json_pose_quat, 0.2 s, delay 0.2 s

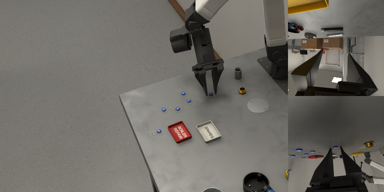R 304 -310 13, 11 69 -72, -99 15 0, 26. L 285 315 137, 82 -19 -55, 32 94 14, 75. Camera 685 635 960, -13 -73 -67, -94 30 -14
{"right": {"position": [0.304, -0.310, 0.013], "rotation": [0.284, -0.606, 0.702, 0.242], "gripper": 0.026}, "left": {"position": [0.285, 0.315, 0.137], "rotation": [0.476, 0.175, 0.862, -0.015], "gripper": 0.075}}

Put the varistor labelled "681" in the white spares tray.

{"right": {"position": [0.303, -0.310, 0.013], "rotation": [0.283, -0.605, 0.703, 0.243], "gripper": 0.016}}
